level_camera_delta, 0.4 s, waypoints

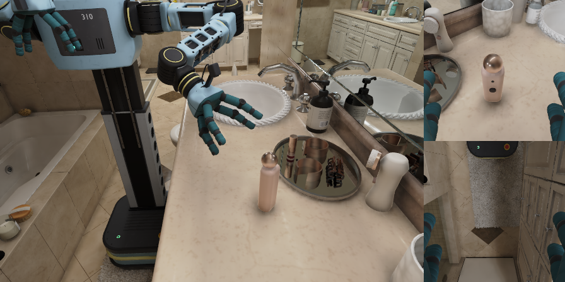R -425 132 680, 0 100 0, 100 0 1, 112, tips 19 -66 131, 19 66 131, -19 66 131, -19 -66 131. L 40 283 476, 65 50 -57, -66 0 -75, 112, tips 19 66 131, 19 -66 131, -19 -66 131, -19 66 131. Camera 1420, -2 54 84, 100 5 0

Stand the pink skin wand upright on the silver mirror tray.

R500500500500500500500 L517528487500500500473t500483500i500517500m500517500r500483500
